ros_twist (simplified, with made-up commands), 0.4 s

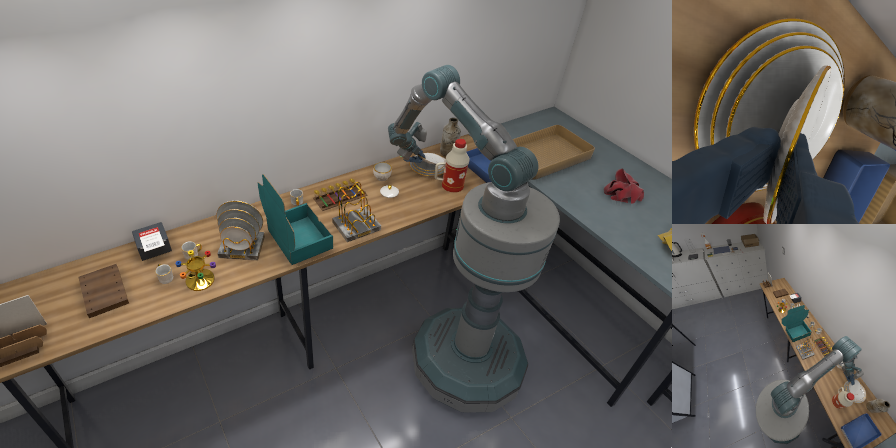R 491 -370 881, -28 -59 -76, -31 -69 65, 5. Base. Camera -159 1522 2283, 37 -63 -68, -87 -50 -1

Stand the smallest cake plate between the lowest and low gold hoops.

twist: {linear: {x: 0.050, y: 0.113, z: 0.133}, angular: {x: -0.01, y: -0.37, z: -0.31}}
gripper: {position: 0.000}
cmd_vel: {linear: {x: 0.000, y: 0.000}, angular: {z: 0.000}}
